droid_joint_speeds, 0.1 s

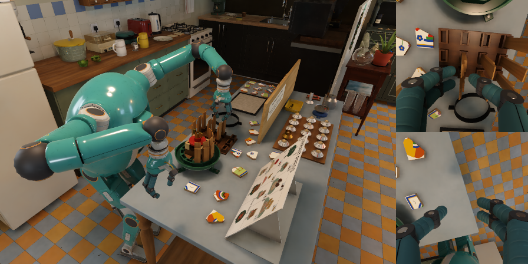R joints 93 105 -60 123 -71 91 -16, 375 -355 185, 1 0 -100, -52 -86 0, 45, tips 0 -32 145, 12 31 147, -12 31 147. L joints 120 70 -90 104 -72 83 -137, 484 192 162, 0 0 -100, -97 25 0, 19, tips 0 19 145, 12 -18 146, -12 -17 146. Torso joints 434. Base. Camera 622 -883 803, -19 80 -57, 97 24 1

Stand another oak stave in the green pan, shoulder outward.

[0.00, 0.00, 0.00, 0.00, 0.00, 0.00, 0.00, 0.64, 0.000, 0.000, 0.000, 0.000, 0.000, 0.000, 0.000, 0.000, 0.000, -0.22, -0.05, -0.06, 0.05, -0.21, -0.20, 0.01, 0.84, 0.000, 0.000, 0.000, 0.000, 0.000, 0.000, 0.000, 0.000, 0.000, 0.000, 0.000, 0.000, 0.00]
